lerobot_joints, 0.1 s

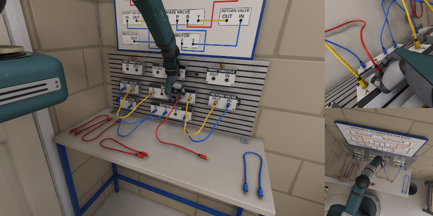R joints 5 66 72 26 -117, 706 -97 169, 42 -58 -70, -12 73 -68, 0, tips 21 39 104, 18 60 109, 6 45 63. Torso joints 787. Camera -59 -391 466, 81 43 -39, 47 -88 2
{"j1.pos": 5.4, "j2.pos": 66.0, "j3.pos": 72.3, "j4.pos": 26.1, "j5.pos": -116.7, "grip.pos": 0, "thumb_x.pos": 21.3, "thumb_y.pos": 38.7, "thumb_z.pos": 104.3, "index_x.pos": 18.2, "index_y.pos": 60.0, "index_z.pos": 108.9, "middle_x.pos": 5.9, "middle_y.pos": 44.9, "middle_z.pos": 62.7, "t1.pos": 787.4}

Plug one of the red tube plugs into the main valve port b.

{"j1.pos": 5.4, "j2.pos": 67.1, "j3.pos": 69.6, "j4.pos": 27.3, "j5.pos": -116.1, "grip.pos": 0, "thumb_x.pos": 20.7, "thumb_y.pos": 55.0, "thumb_z.pos": 94.2, "index_x.pos": 22.5, "index_y.pos": 38.8, "index_z.pos": 94.4, "middle_x.pos": 6.1, "middle_y.pos": 44.7, "middle_z.pos": 62.4, "t1.pos": 787.6}
